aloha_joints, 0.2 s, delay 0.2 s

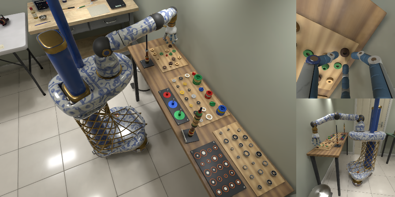R joints 12 80 55 54 -62 68 54, 684 95 842, 5 -1 -100, 94 -34 5, 36, tips 0 -29 146, 21 12 146, -21 12 145. Torso joints 587. Base. Camera -250 -774 1760, 37 46 -81, 77 -63 -1
[0.218, 1.389, 0.965, 0.940, -1.077, 1.181, 0.934, 0.25, 0.000, -0.029, 0.146, 0.021, 0.012, 0.146, -0.021, 0.012, 0.145, 0.587, 0.000, 0.000, 0.000]

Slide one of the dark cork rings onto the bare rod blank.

[0.220, 1.392, 0.960, 0.941, -1.081, 1.172, 0.935, 0.28, 0.000, -0.029, 0.146, 0.024, 0.014, 0.147, -0.024, 0.014, 0.147, 0.587, 0.000, 0.000, 0.000]
